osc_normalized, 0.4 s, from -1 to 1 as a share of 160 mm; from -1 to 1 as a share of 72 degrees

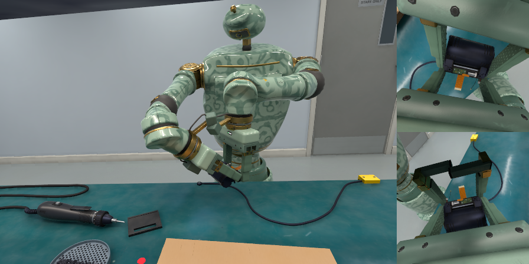R 616 -111 113, -37 66 -65, 87 50 1, 72. L 602 -87 102, 3 -6 -100, -86 -51 1, 68. Camera 1141 -128 392, -94 -9 -31, -8 100 -6

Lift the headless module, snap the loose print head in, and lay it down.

[0.000, 0.000, 0.000, 0.000, 0.000, 0.000, -0.13, 0.000, 0.000, 0.000, 0.002, 0.003, -0.002, -0.52]
